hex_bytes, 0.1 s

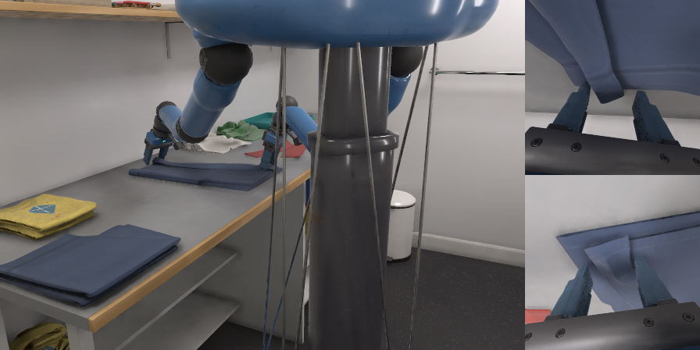R 11 440 1601, -31 94 15, -44 0 -90, 56. L -423 439 1688, -37 86 35, -70 0 -72, 56. Base. Camera 1273, -1 29 96, 100 2 0

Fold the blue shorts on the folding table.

80080380083B8077EA6748117FA8008357F47E068B800800800
